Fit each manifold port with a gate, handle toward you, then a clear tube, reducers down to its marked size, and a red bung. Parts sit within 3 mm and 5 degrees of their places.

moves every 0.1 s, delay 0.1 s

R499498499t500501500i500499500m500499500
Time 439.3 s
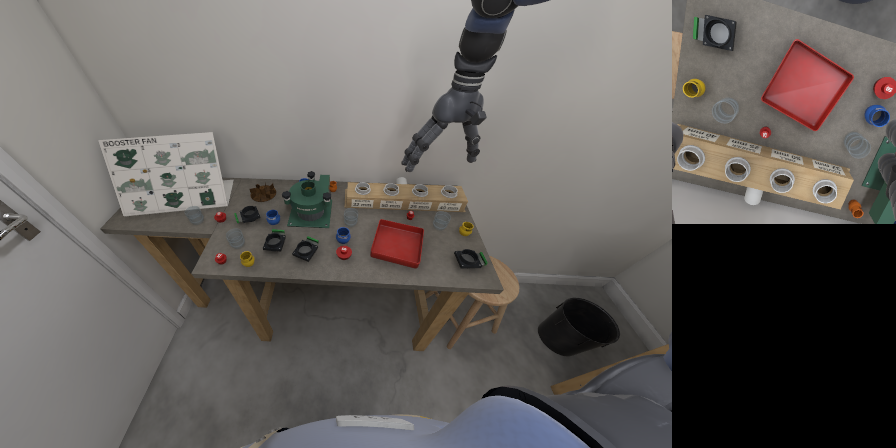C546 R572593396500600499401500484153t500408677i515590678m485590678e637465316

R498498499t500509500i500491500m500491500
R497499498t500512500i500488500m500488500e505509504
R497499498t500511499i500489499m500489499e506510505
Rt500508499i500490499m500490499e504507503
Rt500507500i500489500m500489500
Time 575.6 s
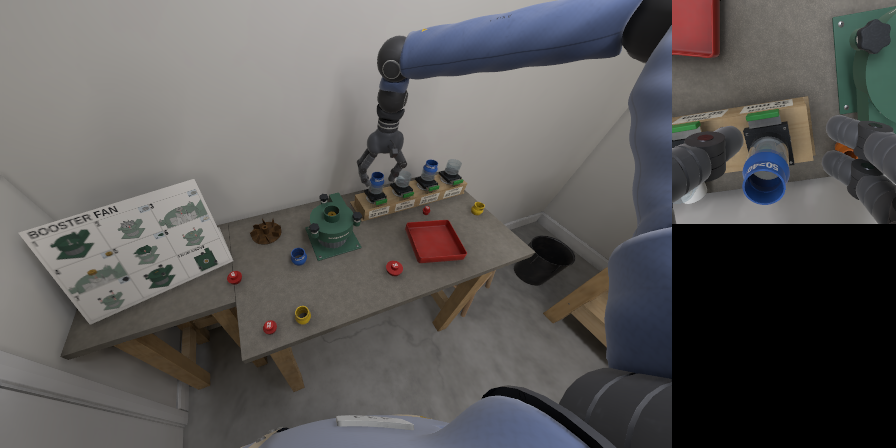C546 R536629422500600502401500489064t500456676i515542678m485543678e619511359

R445502463499507501500e470504515
R444502462499508501500e468504515
R444501462498507501500e466505515
R444502462499506500500e463504515
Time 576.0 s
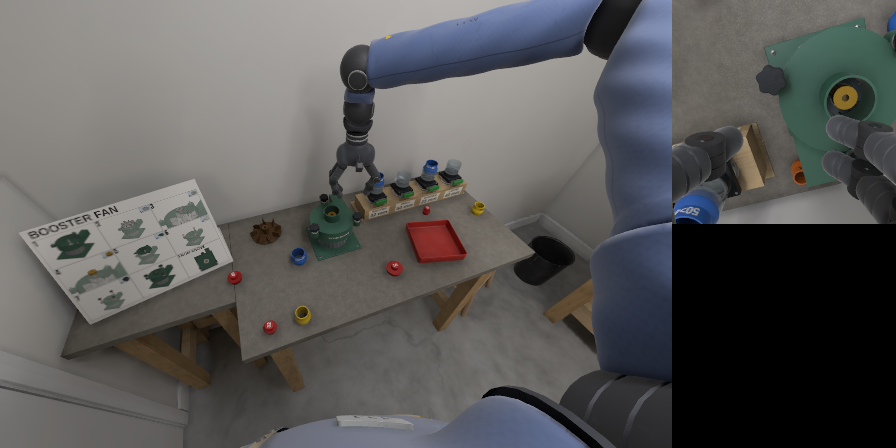C546 R513631407500600502400500500064t500456676i515542678m485543678e607511365

R444504462499506500500e456490511
R445507463499506501500e453488509
R447509464499506501500
R452516466499505501500
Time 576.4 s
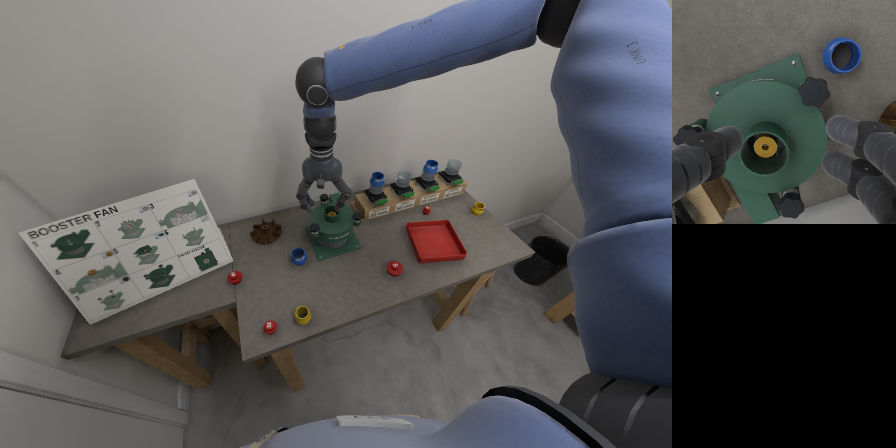C546 R490633392500600501400500510064t500456676i515542678m485543678e588508370

R458522471499504500500
R469530479e469522511
R480535486500501501500e479524509
R491537492500501501500e490527508
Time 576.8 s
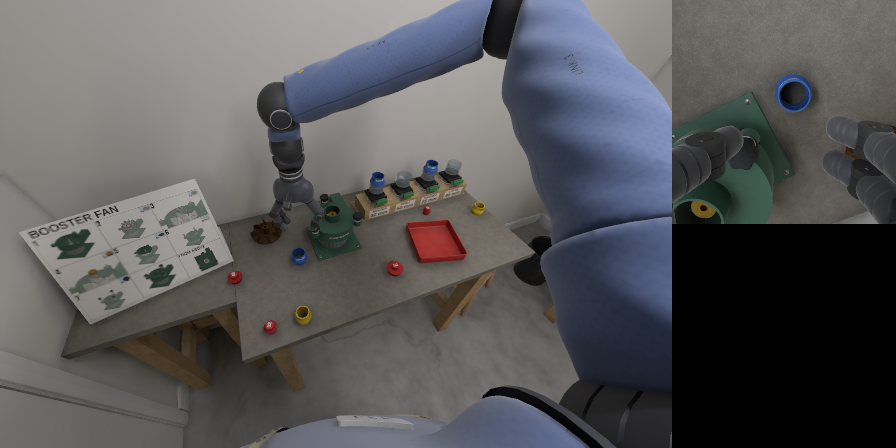C546 R472645379501600500401501516064t500456676i515542678m485543678e569517376

R497536497e495527507
R500533499e496524505
R499528499e500525505
R499522499e504528505
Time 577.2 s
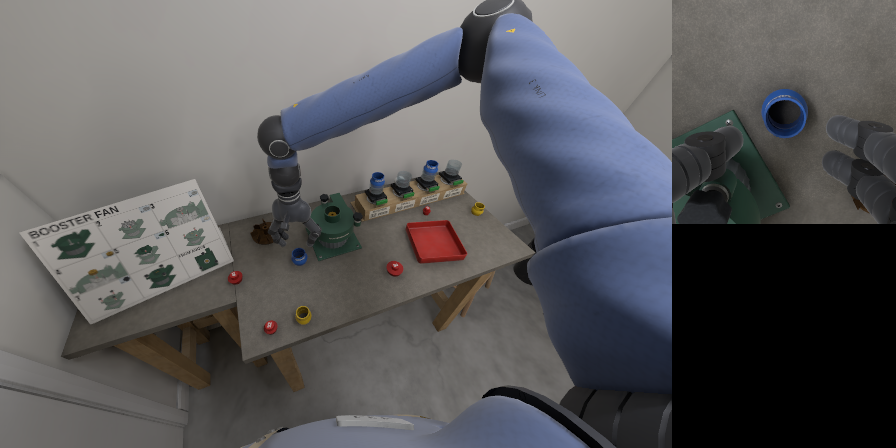C546 R470658378500600499401500517064t500456676i515542678m485543678e567525378

R500518499
R500510499
hold
hold
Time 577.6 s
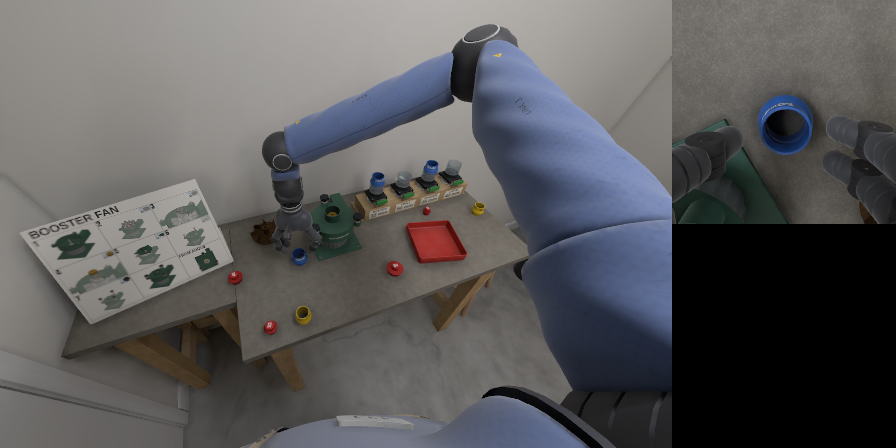C546 R470666378500600499401500516064t500456676i515542678m485543678e567533379

R499499499
hold
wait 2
R500500500
hold
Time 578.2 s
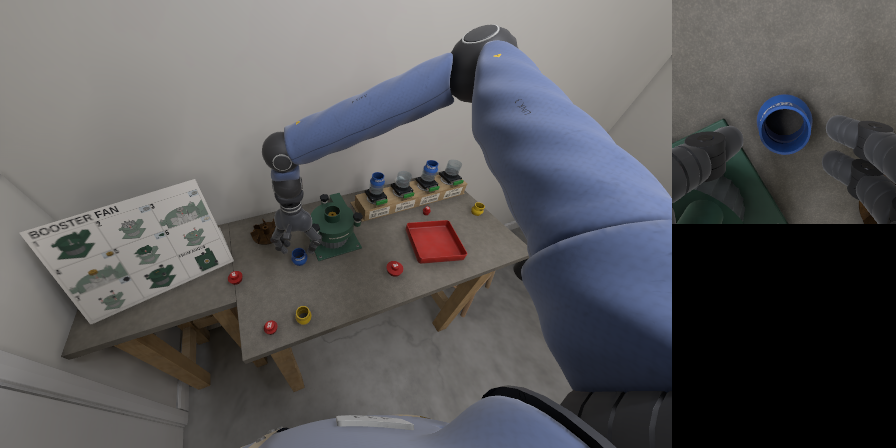C546 R470667378500600500401500516064t500456676i515542678m485543678e567533379

R499499499
hold
hold
R500502498
R500506497
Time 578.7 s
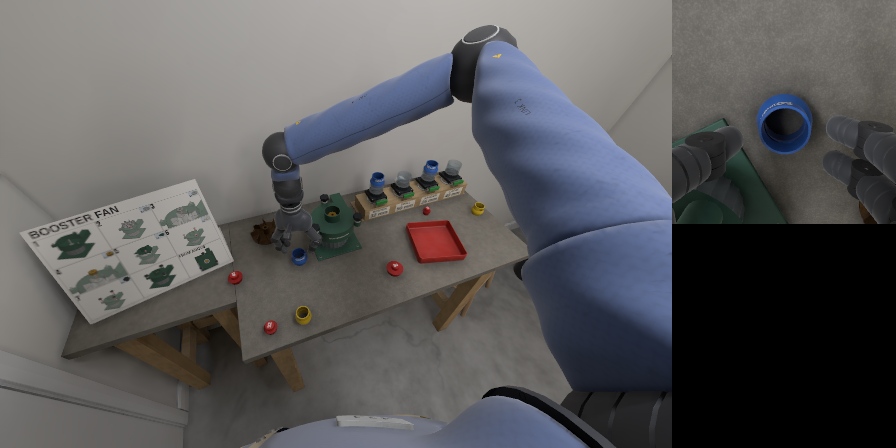C546 R470667379500600500401500516064t500456676i515542678m485543678e567533379

R500511497
R500513498t500504500i500496500m500496500
R500511499t500505500i500495500m500495500
R499507499
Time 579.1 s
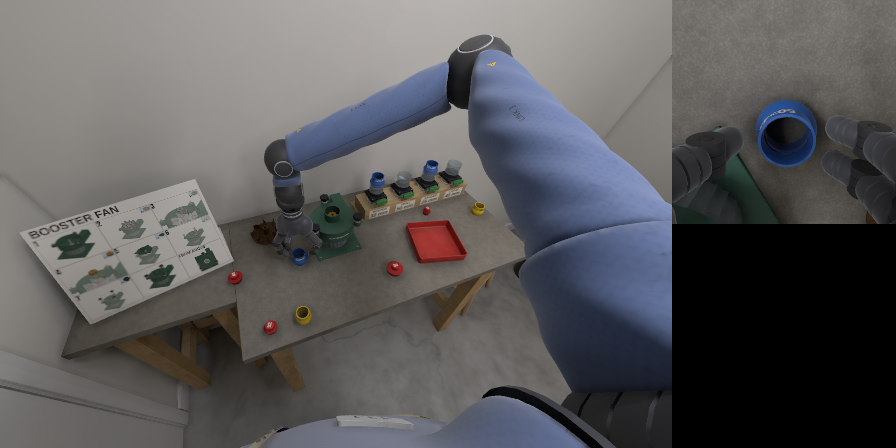C546 R471672378500600500401500516061t500458676i515541678m485541678e566537380

R499503498t500504500i500495500m500495500
R499501498t500501500i500499500m500499500
Rt500506499i500496499m500496499
Rt500503500i500497500m500497500
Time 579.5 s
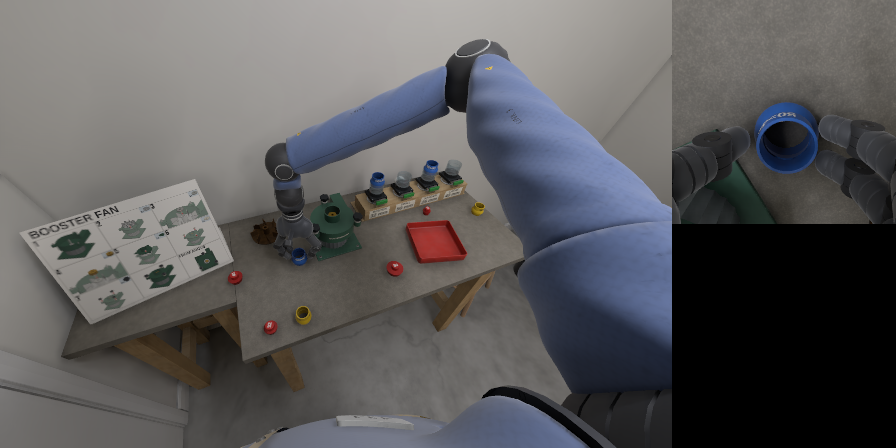C546 R470673378500600500401500516053t500462676i515536678m485537678e566538380

Rt500510500i500489500m500489500
Rt500511501i500489501m500489501
Rt500501500i500499500m500500501
Rt500505498i500497499m500497499
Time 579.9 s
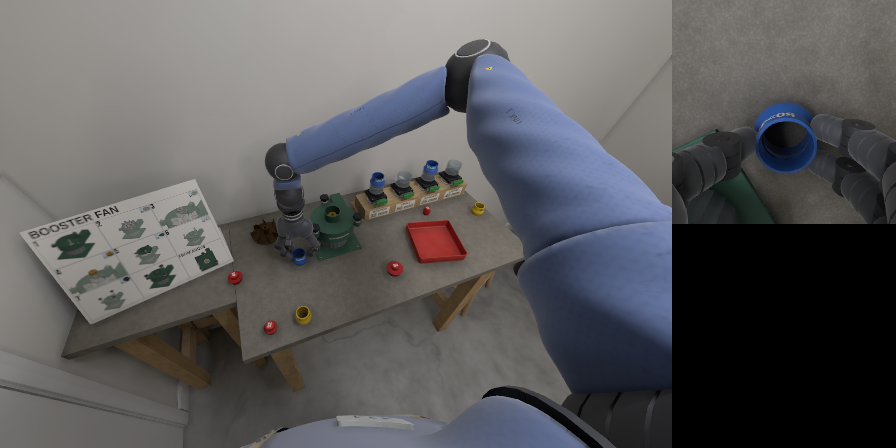C546 R470673378500600500401500516039t500469677i515530679m485530679e566538380

Rt500513495i500491496m500491496
Rt500519493i500486495m500486495
Rt500517494
Rt500519494i500485496m500486496
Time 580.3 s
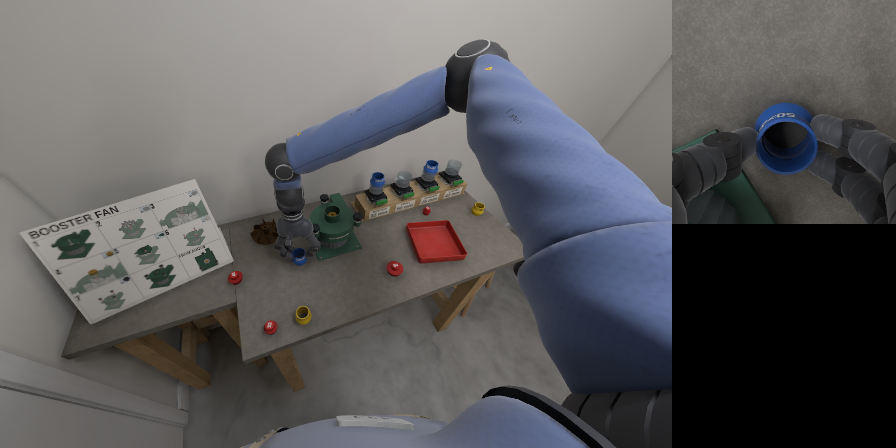C546 R470674378500600500401500516037t500470676i515529677m485529677e566538380

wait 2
R500490499
R500481499
R499469499e504479497
R499460499e506474496
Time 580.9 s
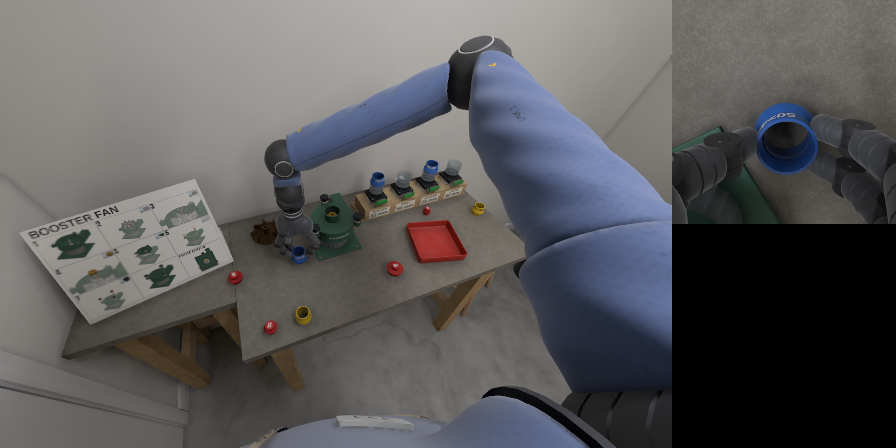C546 R471670378500600500401500516036t500470676i515529677m485529677e567536379

R500449500e508468494
R502442501500499500500e511464492
R506437504500498500500e515460489
R512437507500497499500
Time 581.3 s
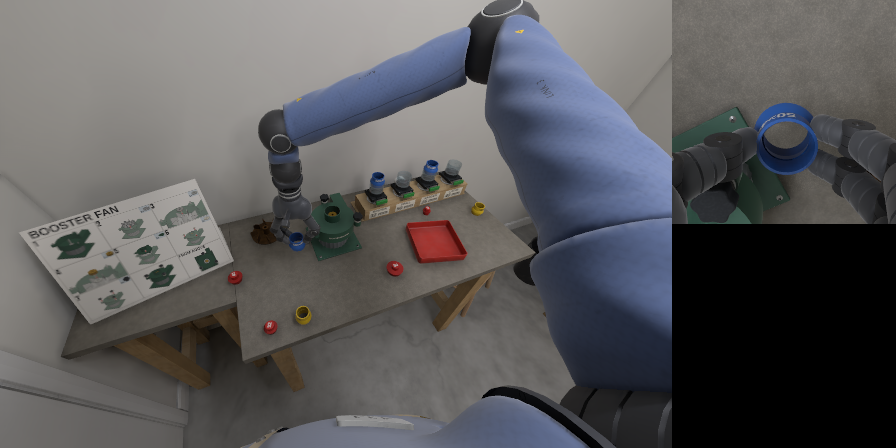C546 R471650378500600500401499516036t500470676i515529677m485529677e571522377

R522442513499496499500
R532448519499496499500
R542459526500496499500e541477484
R547470530500495500500e540480483
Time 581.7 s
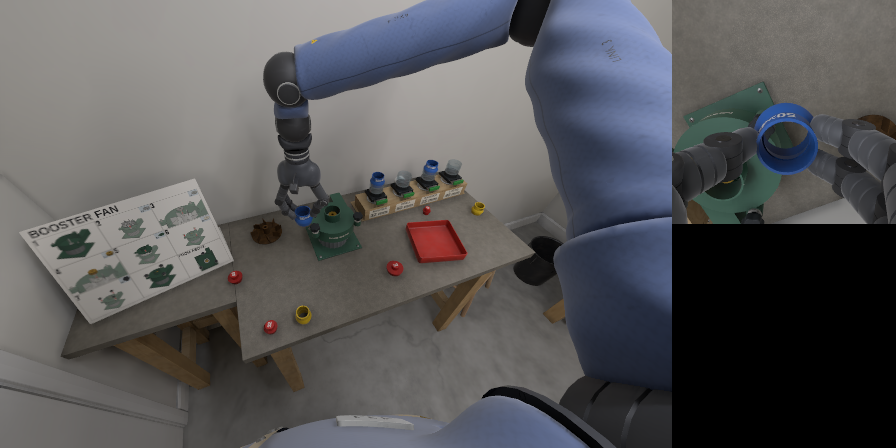C546 R482624385500600500401500510036t500470676i515529677m485529677e587505369

R552482532500495499500e537475480
R553490533500495499500e535481481
R553495533500495499500e535493485
R555499534500495499500e535503488
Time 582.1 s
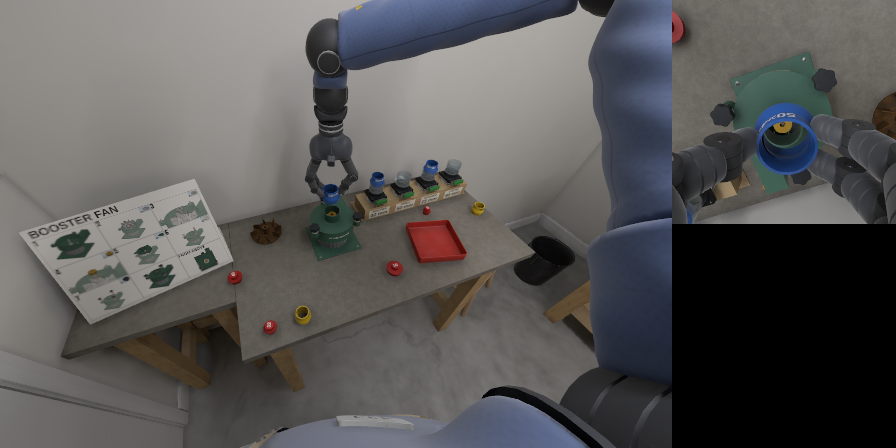C546 R501617397500600500400500503036t500470676i515529677m485529677e599497363

R555501534501495499500e533505489
R555502534501494499500e530506489
R554502533501494499500e526506490
R554502533500494499500e524506491
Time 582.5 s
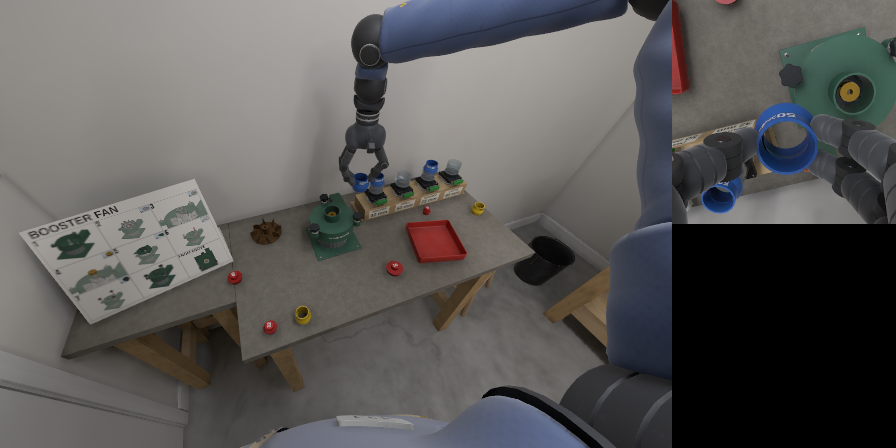C546 R528618414500600500400500494036t500470676i515529677m485529677e616499356

R554501533501494499500e521506492
R554501533501495499500e521513494
R554502533501495499500e518514495
R555502533501494499500e513511497
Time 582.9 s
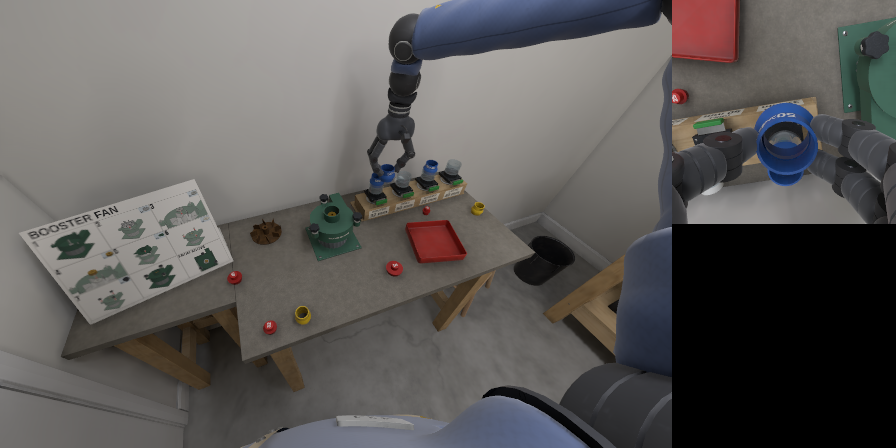C546 R548619426499600499401499487036t500470676i515529677m485529677e623502353

R554501534501494499500e509508498
R554501533501495499500e505507500
R553501533501495499500e501507502
R554501533501495499500e498508505
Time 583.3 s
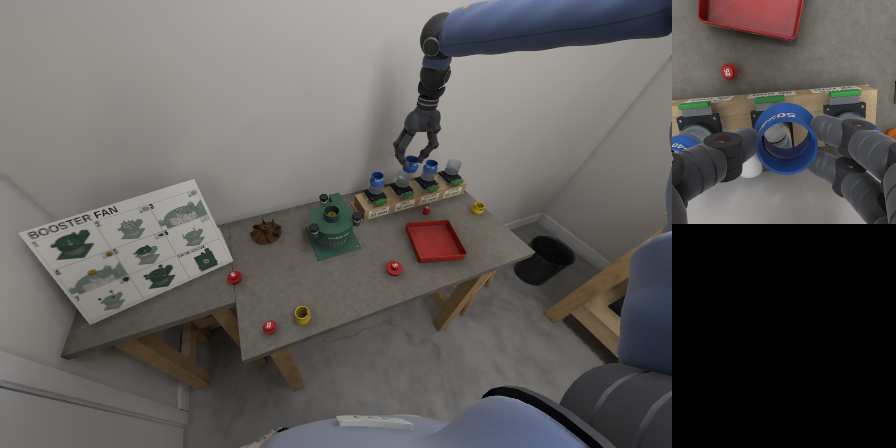C546 R574621443499600499403499478036t500470676i515529677m485529677e628505352

R553502533501495499500e494509508
R552502532501496499500e491511510
R548503530501496499500e488512511
R545503528501496499500e487518514
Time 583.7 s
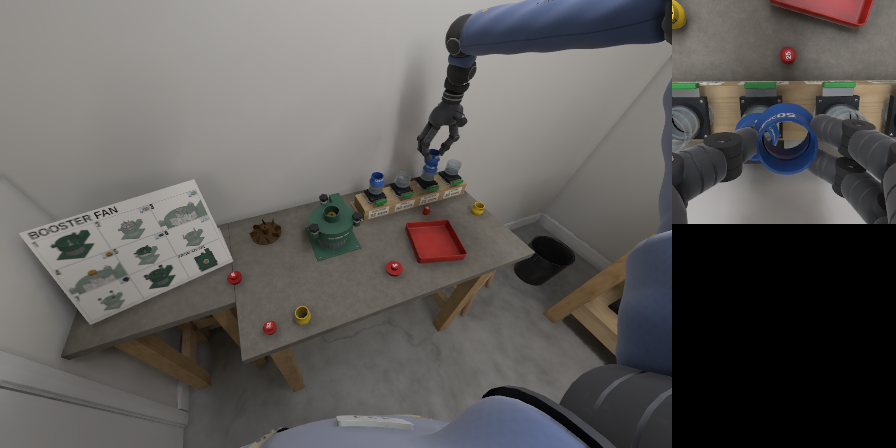C546 R594622455499600499404499472036t500470676i515529677m485529677e626507353

R541504525
R537506523501498499500
R531507520
R527508517501498498500e482528517
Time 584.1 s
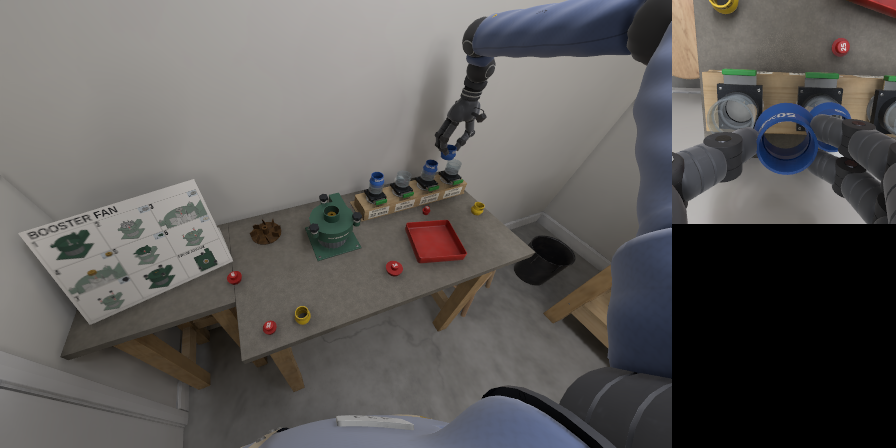C546 R613625466499600499406498467036t500470676i515529677m485529677e622513358

R522509513e484530516
R517512510501499499500e483528516
R510513507e485521512
R505512503
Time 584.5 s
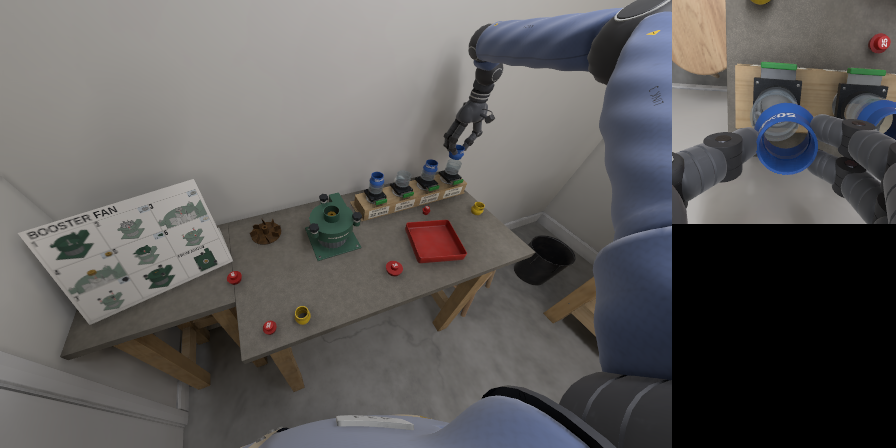C546 R623629473499600499406499465036t500470676i515529677m485529677e616522363

R502506499
R500500498
R499498498
hold
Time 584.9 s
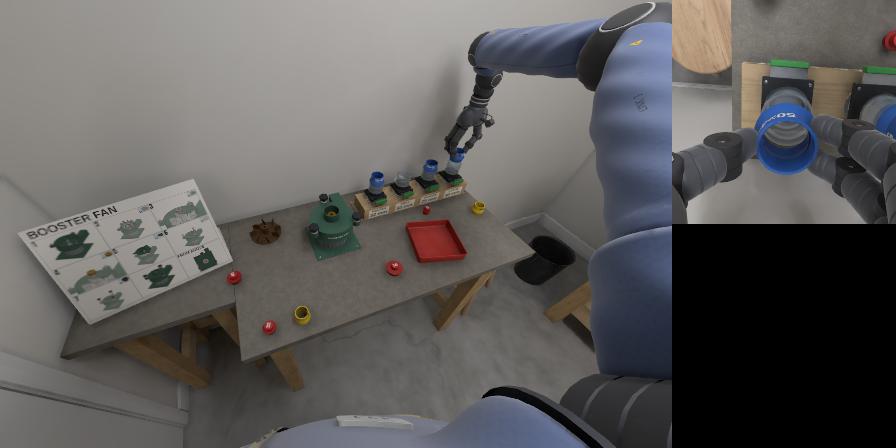C546 R625633474500600500406500465036t500470676i515529677m485529677e616524364

hold
R499500497
R498502495
R499503495
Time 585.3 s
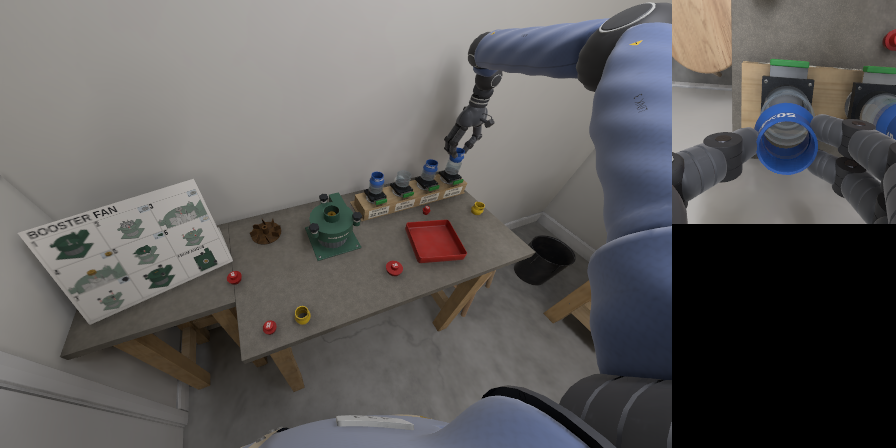C546 R625633474500600500406500465036t500470676i515529677m485529677e617524364

R500503496
R499503497
R499503498
R499503498
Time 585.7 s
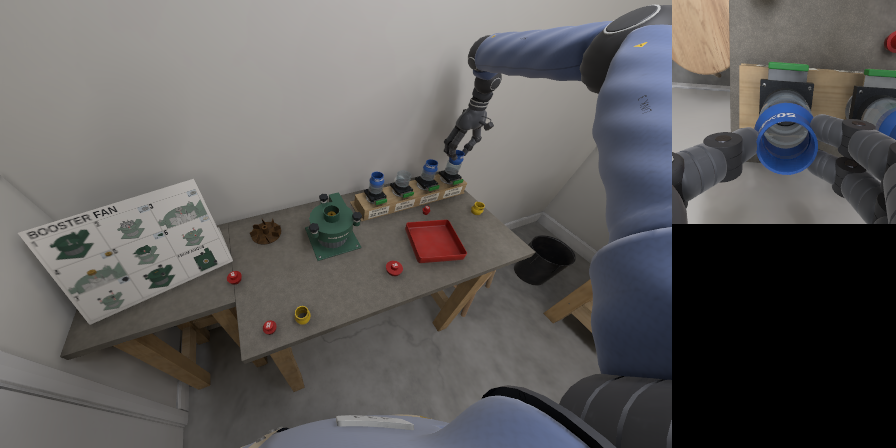C546 R625635474500600500406500465036t500470676i515529677m485529677e617525364

R499504498
R499504498
R499504498
R498503498
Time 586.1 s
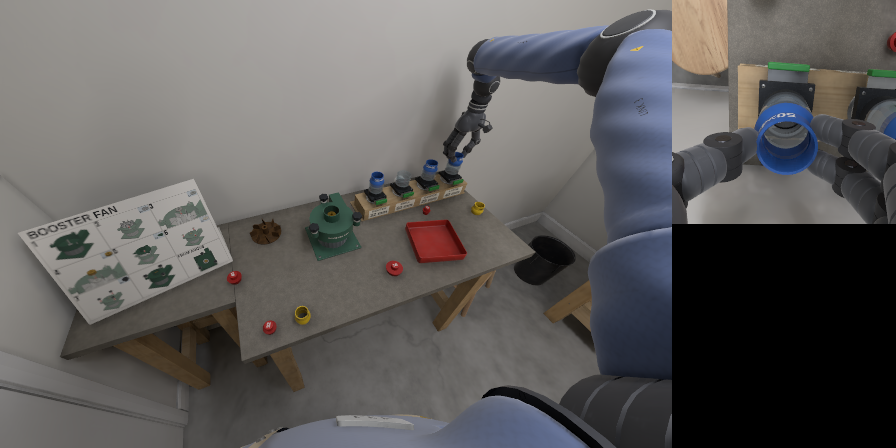C546 R625638474500600500406500465036t500470676i515529677m485529677e617527364

R498503498
R499502498
R499501498
R499501498
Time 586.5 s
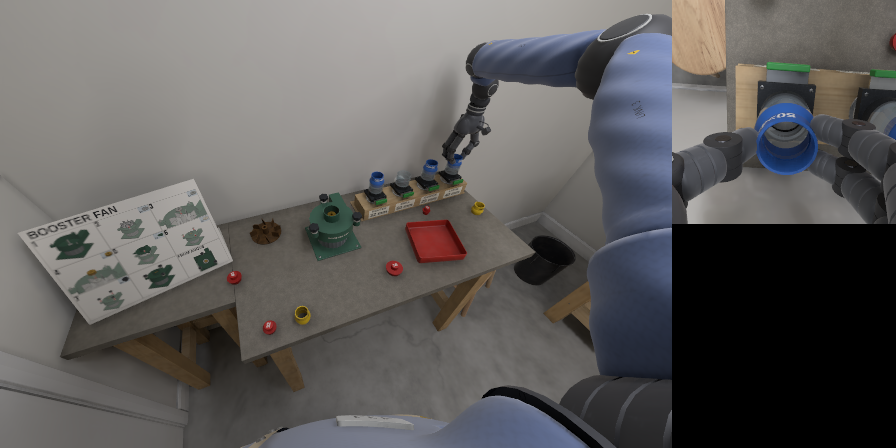C546 R625639474500600500406500465036t500470676i515529677m485529677e617528364

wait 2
Rt500509497i500492498m500493498
R499500498t500499500i500499500m500499500
R499499498t500498500i500501500m500501500
Rt500498500i500503500m500503500
Rt500497500i500504500m500504500
Rt500492500i500509500m500509500
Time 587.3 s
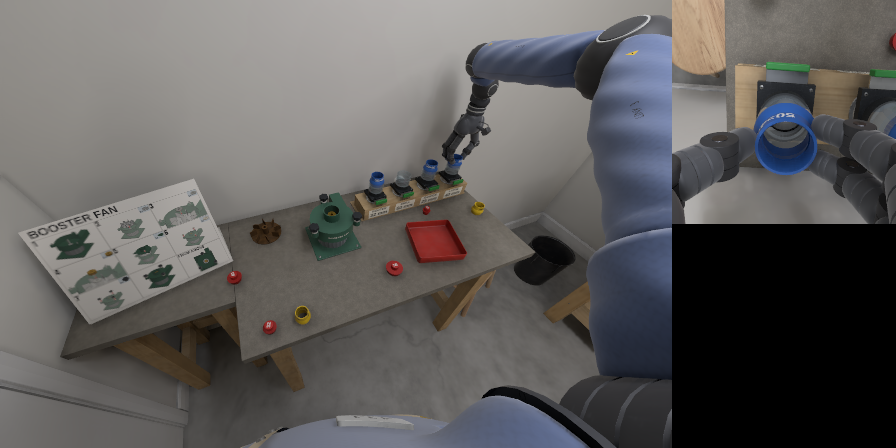C546 R625640474500600500406500465041t500468676i515531678m485531677e617528364

R499497498t500492500
Rt500494501
hold
hold
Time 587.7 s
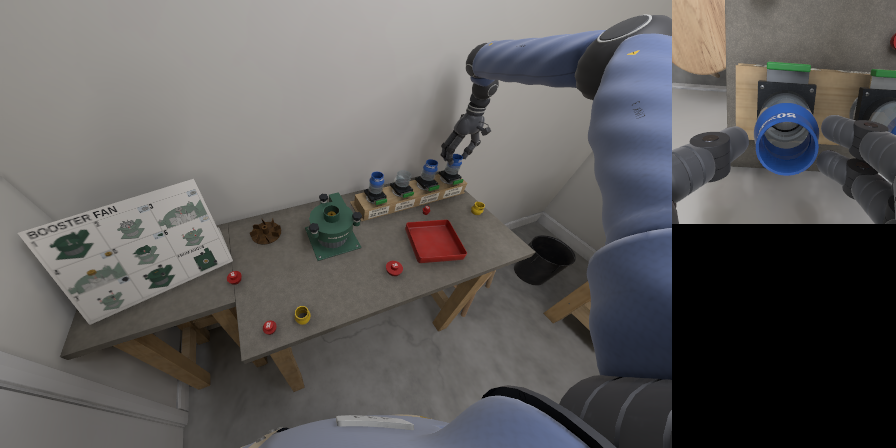C546 R625640474500600500406500465057t500460676i515539678m485539678e617528364

R499497497
Rm500501501
R499497497
hold
